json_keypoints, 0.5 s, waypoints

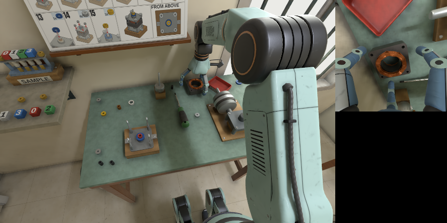R 568 -48 40, -1 0 -100, -73 68 1, 122, tips 0 -68 147, 60 34 147, -60 35 147. Base. Camera 54 196 571, 57 -12 -81, -20 -98 0
{"arm": {"points": [568.4, -48.0, 159.9, 619.3, -96.2, 39.5, 515.9, 0.5, 40.3], "thumb": [0.0, -68.4, 146.8], "index": [59.6, 34.2, 146.8], "middle": [-59.9, 34.6, 146.8]}, "base": [0.0, 0.0, 0.000]}

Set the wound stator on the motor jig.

{"arm": {"points": [568.3, -48.8, 147.7, 619.5, -97.3, 27.3, 515.7, -0.1, 28.1], "thumb": [0.0, -68.6, 146.7], "index": [60.0, 34.6, 147.1], "middle": [-60.2, 34.9, 146.7]}}
